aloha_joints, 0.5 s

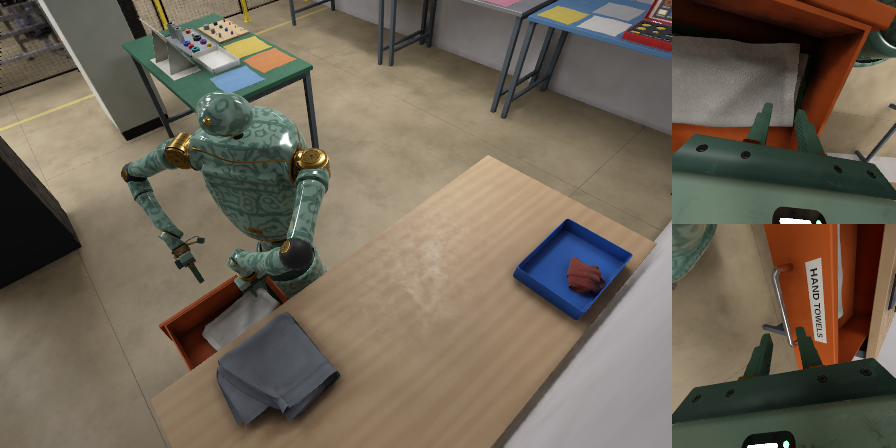R joints 5 67 -52 121 40 -21 -83, 321 -208 744, 40 58 -71, 41 58 70, 33. L joints 92 12 -126 109 95 -70 -4, 323 56 765, -8 6 -100, -81 58 10, 32. Torso joints 308. Base. Camera 948 606 1975, -62 -22 -75, -26 96 -6
[1.600, 0.201, -2.200, 1.902, 1.652, -1.226, -0.072, 0.29, 0.092, 1.172, -0.908, 2.106, 0.703, -0.367, -1.450, 0.30, 0.308, 0.000, 0.000, 0.000]

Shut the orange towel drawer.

[1.771, 0.272, -2.156, 2.092, 1.733, -1.262, 0.076, 0.49, 0.092, 1.172, -0.908, 2.106, 0.703, -0.367, -1.450, 0.30, 0.308, 0.000, 0.000, 0.000]
